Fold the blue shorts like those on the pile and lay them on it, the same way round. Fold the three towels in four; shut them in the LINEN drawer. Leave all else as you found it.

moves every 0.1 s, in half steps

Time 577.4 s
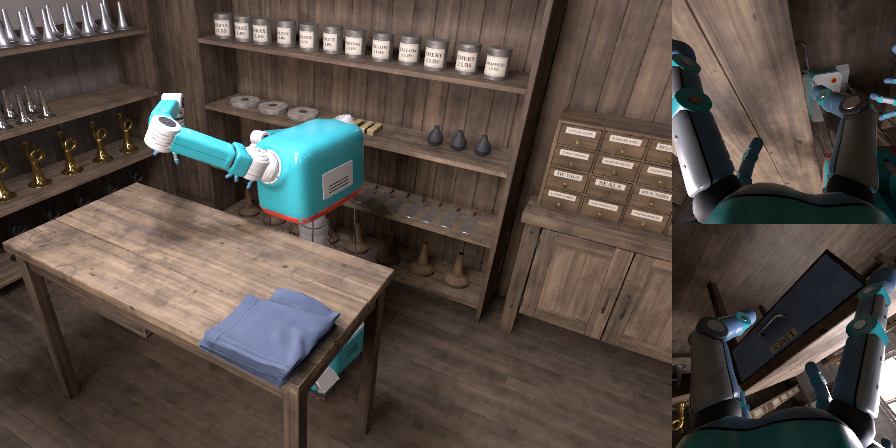C530 R406732738468576444461435434081t500453623i594500610m500547623r408500612e472703820 L356687698501600500500500600079t500546623i596500608m500454623r404500608e367638626

hold
hold
hold
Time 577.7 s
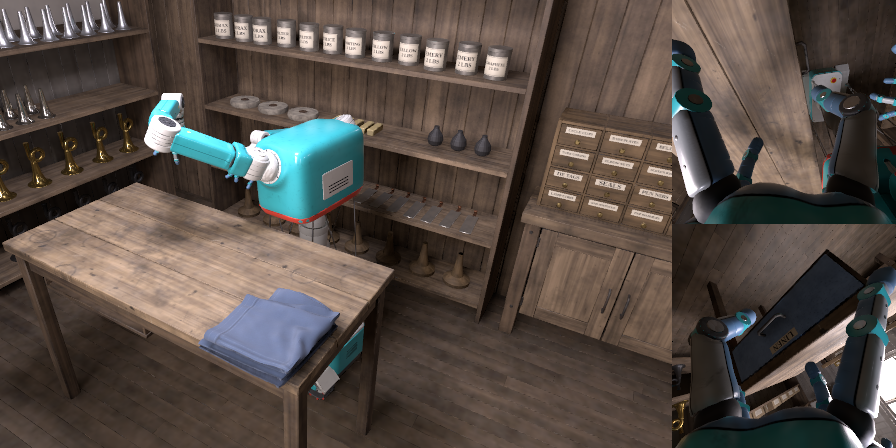C530 R406732738468576444461435434081t500453623i594500610m500547623r408500612e472703820 L356687698501600500500500600079t500546623i596500608m500454623r404500608e367638626

done
